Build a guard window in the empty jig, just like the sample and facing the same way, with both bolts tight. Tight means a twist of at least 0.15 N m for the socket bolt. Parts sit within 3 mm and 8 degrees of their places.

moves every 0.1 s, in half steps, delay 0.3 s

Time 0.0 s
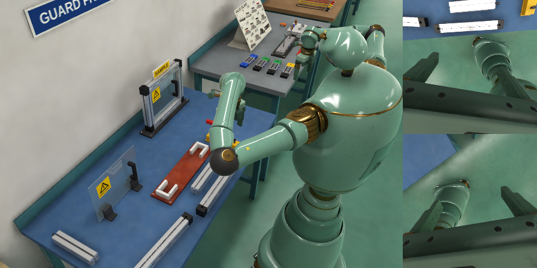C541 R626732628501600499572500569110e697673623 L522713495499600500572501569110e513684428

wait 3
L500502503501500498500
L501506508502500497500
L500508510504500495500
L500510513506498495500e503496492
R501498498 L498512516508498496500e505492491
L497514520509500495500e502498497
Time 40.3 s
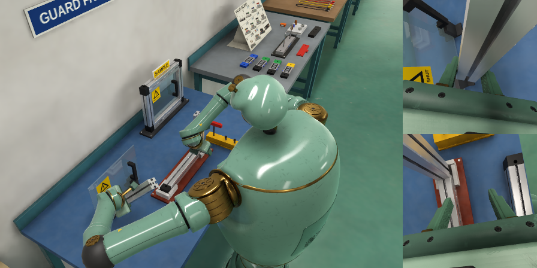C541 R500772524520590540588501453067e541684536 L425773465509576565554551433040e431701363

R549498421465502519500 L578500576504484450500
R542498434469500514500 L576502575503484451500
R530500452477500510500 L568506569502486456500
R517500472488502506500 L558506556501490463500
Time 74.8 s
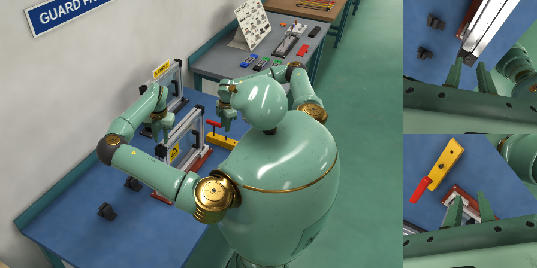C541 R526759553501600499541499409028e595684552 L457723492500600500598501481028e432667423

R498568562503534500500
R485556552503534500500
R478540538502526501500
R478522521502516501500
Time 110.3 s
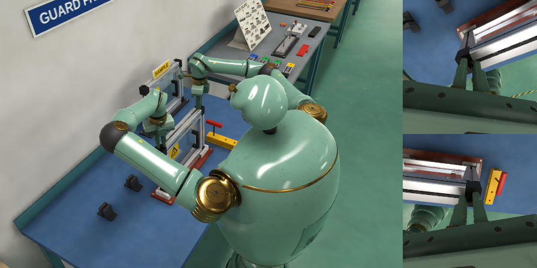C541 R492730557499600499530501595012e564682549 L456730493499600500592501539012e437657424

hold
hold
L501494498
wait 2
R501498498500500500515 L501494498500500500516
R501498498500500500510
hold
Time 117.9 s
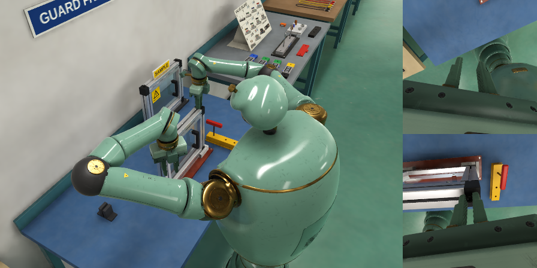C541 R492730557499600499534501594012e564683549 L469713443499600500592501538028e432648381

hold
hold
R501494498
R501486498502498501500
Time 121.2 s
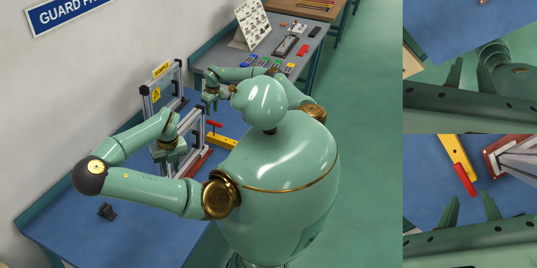C541 R508761583500600498439498421042e569690550 L469713443499600500592501538028e432648381

hold
R500500500500500500500
hold
hold
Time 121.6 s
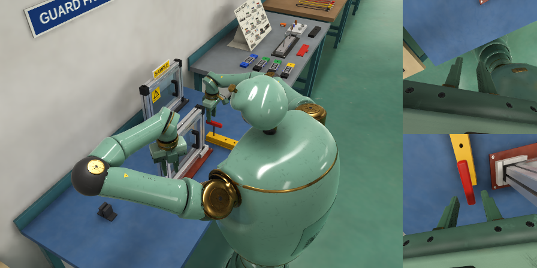C541 R508768583499600499454499411042e569693550 L469713443499600500592501538028e432648381

R500500500
R500502500501502498500
R500510500503502500500
R501520498503502500500
R501534498501504498500
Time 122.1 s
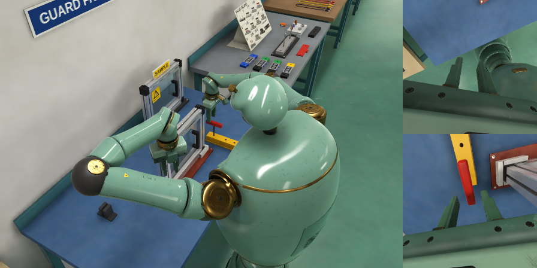C541 R508768583500600499454499411042e568693549 L469713443499600500592501538028e432648381

R500544500
R500552500
R500554500502500501500
R500550500
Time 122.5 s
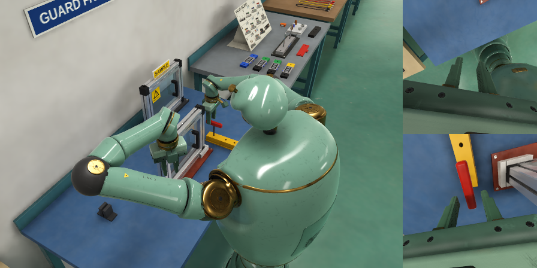C541 R508774583501600500452500412042e566697548 L469713443499600500592501538028e432648381

R500540500
R501526498
R501514498
hold
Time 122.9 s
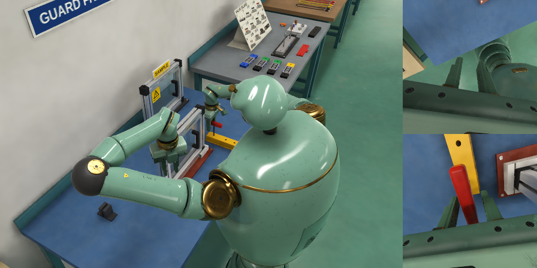C541 R508785583500600500452500412042e563703545 L469713443499600500592501538028e432648381

hold
R500500500500500500460
R502500501500500500460
R501498498500500500467
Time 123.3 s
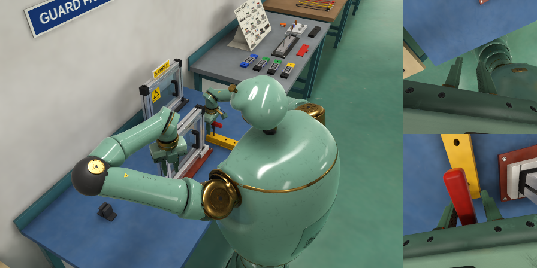C541 R508788583500600500452501412042e562704545 L469713443499600500592501538028e432648381

hold
R500498500
R500492500
R500484500
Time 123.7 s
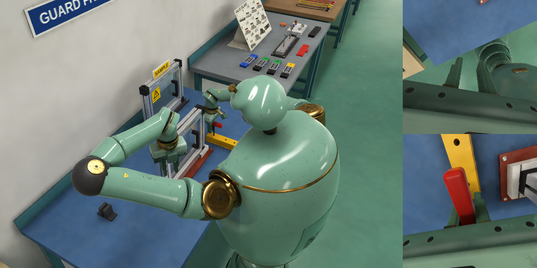C541 R508788583500600500452501412017e562704545 L469713443499600500592501538028e432648381

R503466500
R501450498
R501448498
R500456500
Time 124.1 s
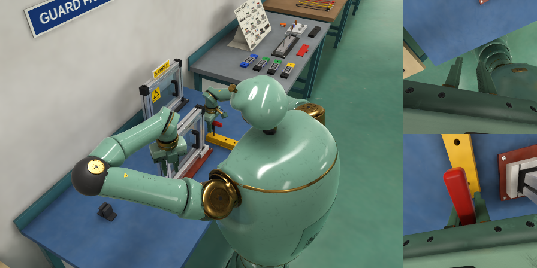C541 R508786583500600501452501412017e564702546 L469713443499600500592501538028e432649381

R500474500
hold
hold
hold
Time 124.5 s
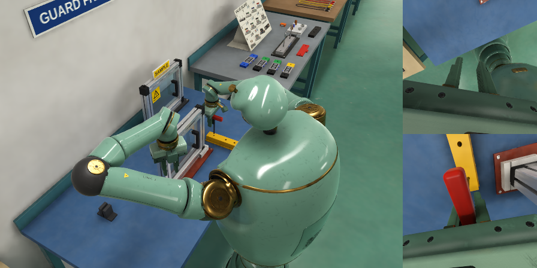C541 R508776583500600501452501412017e567697548 L469713443499600500592501538028e432648381

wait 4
R509488495500494500500
R520474488500486500500
R529454472500478500500
R533438457500470500500
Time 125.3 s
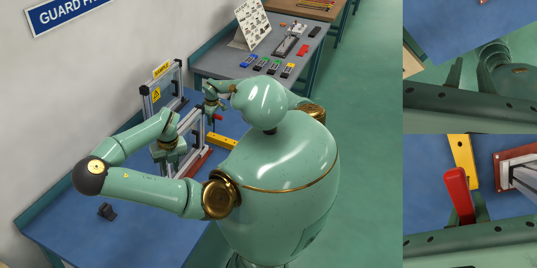C541 R508775582500600500453501411017e568696549 L469713443499600500592501538028e432649381

R527426445498466499500
R515420435497466498500
R501420427498466499500
R491422424498468499500
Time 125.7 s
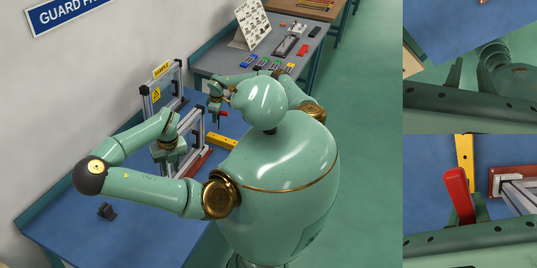C541 R514762574500600501473501404017e581688552 L469713443499600500592501538028e432649381

R481424424498470499500
R472426422498472499500
R468432421498474499500
R460434421498474499500
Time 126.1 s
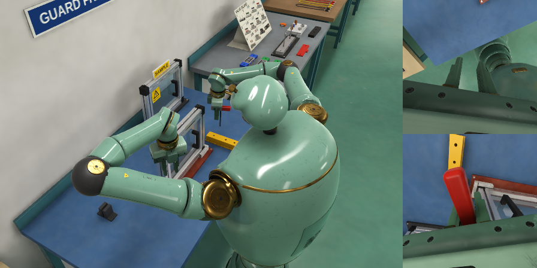C541 R512745558499600501497501400017e583678552 L469713443499600500592501538028e432649381

R456438420497476500500
R450442421499478502500
R448448421500480500500
R443450423500480500500
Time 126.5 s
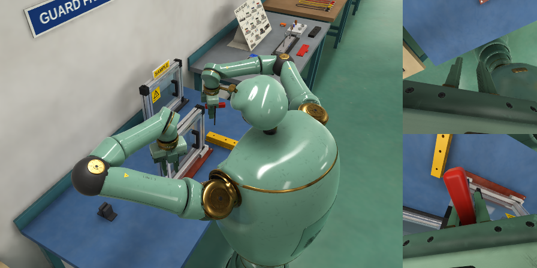C541 R503731541499600500517500401017e575670551 L469713443499600500592501538028e432648381

R440454420497480500500
R438458424499484502500
R435464424500486500500
R431466423499484502500
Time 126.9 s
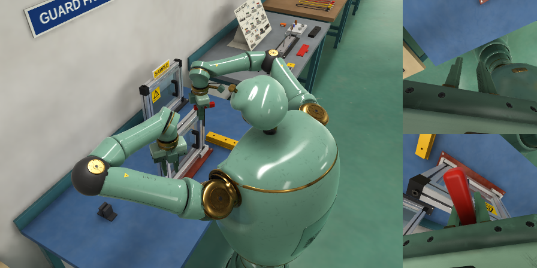C541 R491720524500600500532500405017e560663545 L469713443499600500592501538028e432648381

R428470423499486502500
R425476427500488503500
R425482431500490503500
R425486434500490503500
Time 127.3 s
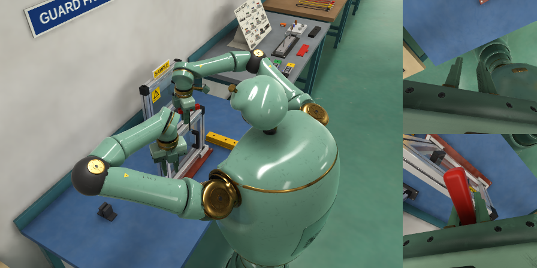C541 R475712508500600499542499409017e543659533 L469713443499600500592501538028e432648381

R433492443500492503500
R443496453500494500500
R461498469
R478498483500498503500
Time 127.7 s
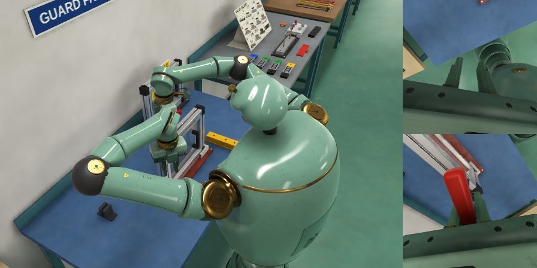C541 R459709494499600499549500413017e528658517 L469713443499600500592501538028e432648381

R491500495
hold
hold
hold
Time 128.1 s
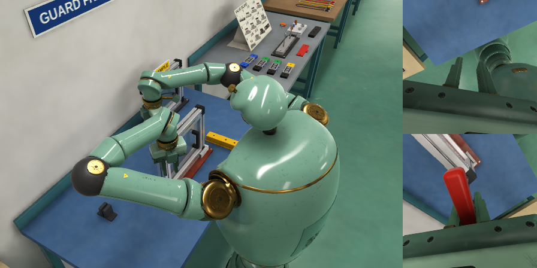C541 R452709489499600499551500414017e522658509 L469713443499600500592501538028e432648381

R500502500
R500506503500502500500
R498512506
R496516505498502499500
R498518503
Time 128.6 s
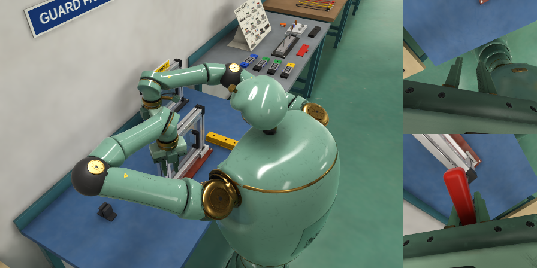C541 R452710489499600499550500414017e522659509 L469713443499600500592501538028e432648381

R499518502
R502516501500502500500
R502510501500506500500
R499506502500512500500
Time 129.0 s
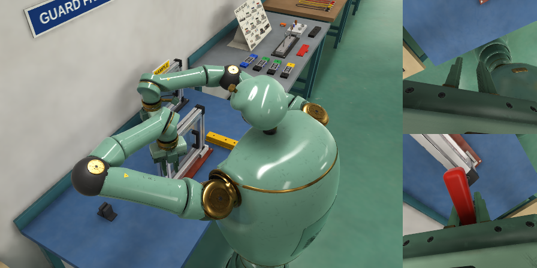C541 R451714490499600499549499413017e522662510 L469713443499600500592501538028e432648381

R499502502500522500500
R499500504500530500500
R499500504500536500500
R498500506500540500500
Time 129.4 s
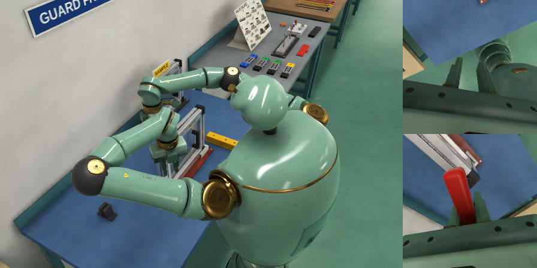C541 R451716491500600499543499410017e521663510 L469713443499600500592501538028e432648381

R499500507499542502500
R501500506499542502500
R501500506500542500500
R501500506500542500500
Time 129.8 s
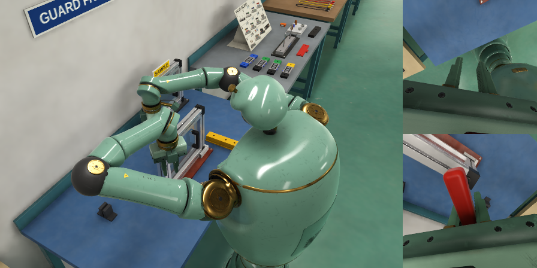C541 R451716492500600499517499402017e521663510 L469713443499600500592501538028e432648381

R501500506499538502500
R502500504499530502500
R502500504500520500500
R500500503500512500500
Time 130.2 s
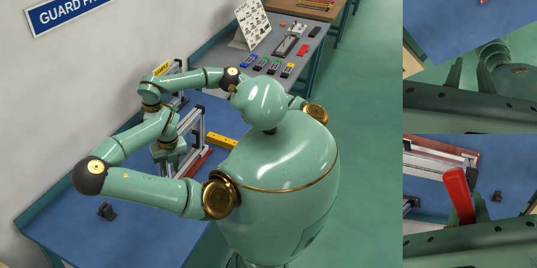C541 R451716493499600500488500401018e522663511 L469713443499600500592501538028e432648381

R502500501
hold
hold
R502500501498500499500
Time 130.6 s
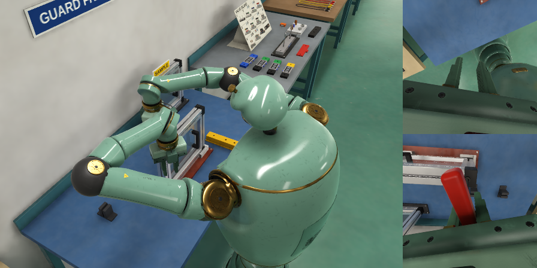C541 R451716493499600500478500402018e522663511 L469713443499600500592501538028e432648381

R501500498498494499500
R501500498500488500500
R501500498500484500500
R500494497499484502500
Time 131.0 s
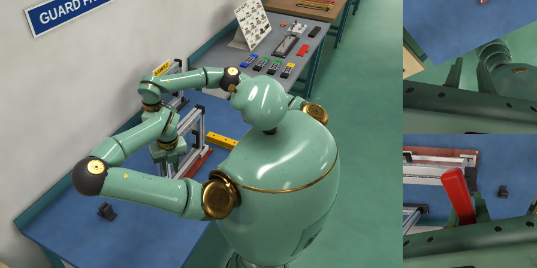C541 R451716493499600499480499402018e522663511 L469713443499600500592501538028e432648381

R501488498500488500500
R505476506500496500500e506494505
R510470516500504500500
R522474537500514500500
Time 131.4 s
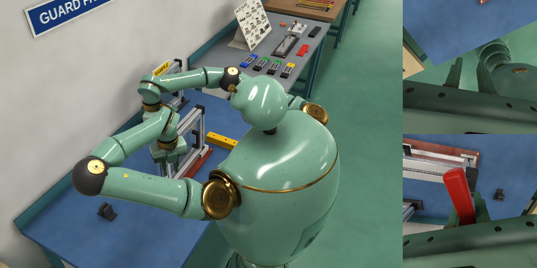C541 R451715493499600499491499400017e522662510 L469713443499600500592501538028e432649381

R533480561500524500500
R542488579500530500500
R548496588501534498500
R549500589501536498500
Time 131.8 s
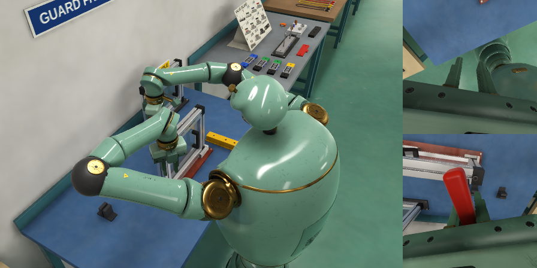C541 R455709501499600499481499402017e527660517 L469713443499600500592501538028e432648381

R551500591501536498500
R549500589501534498500
R549498589500534500500
R549498589500536500500
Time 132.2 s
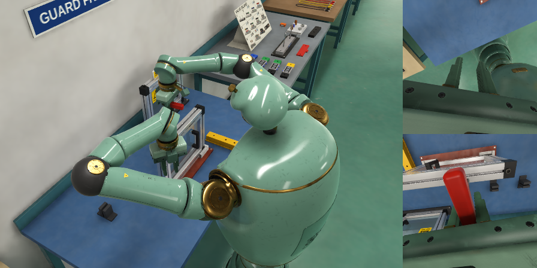C541 R466709521499600500455500411017e539660530 L469713443499600500592501538028e432648381

R548500591501536498500
R548500591501536498500
R548498588500534500500
R542498576500530500500
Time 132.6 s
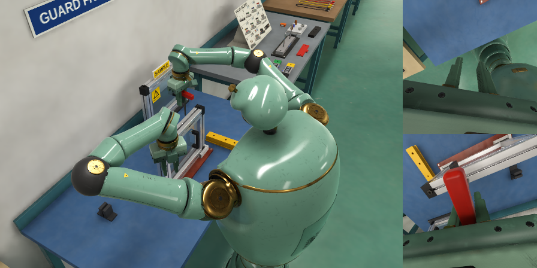C541 R477709541499600501433500426017e550660539 L469713443499600500592501538028e432648381

R537498567501526498500
R524498544501518498500
R514498524502510501500
R507500511
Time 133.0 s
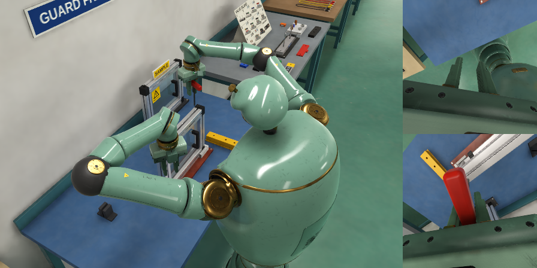C541 R487710558500600501417500444017e558661543 L469713443499600500592501538028e432648381

hold
R501498498
hold
hold
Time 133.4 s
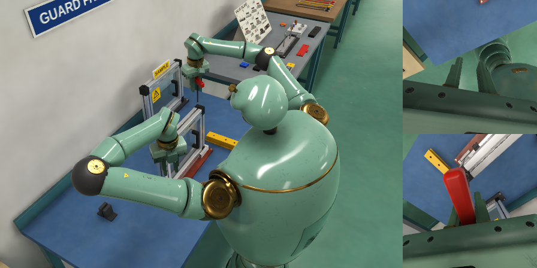C541 R489710562499600501415500448017e559661544 L469713443499600500592501538028e432648381

R501502498
R503508500498500499500
R504514498
R504518498
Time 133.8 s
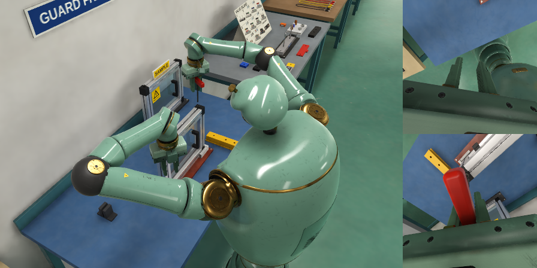C541 R489710561499600502415500447017e559661544 L469713443499600500592501538028e432648381

R504518498
R503518500
R503514500500504500500
R503510500500508500500
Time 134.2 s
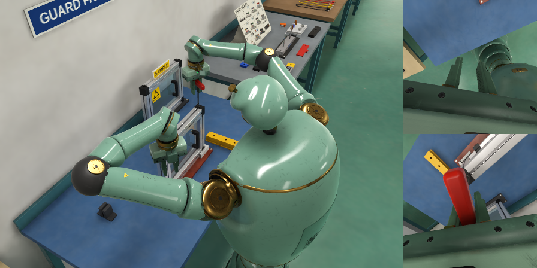C541 R490714561500600501415500448017e560663545 L469713443499600500592501538028e432648381

R503504500500516500500
R504500501500526500500
R504500501500534500500
R506500502498538499500
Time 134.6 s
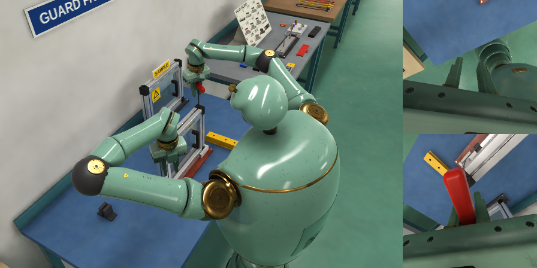C541 R490716561500600501412500453017e561664545 L469713443499600500592501538028e432648381

R507500501498542499500
R507500501500544500500
R507500501499544502500
R507500501499544502500e506514505 Le500500500
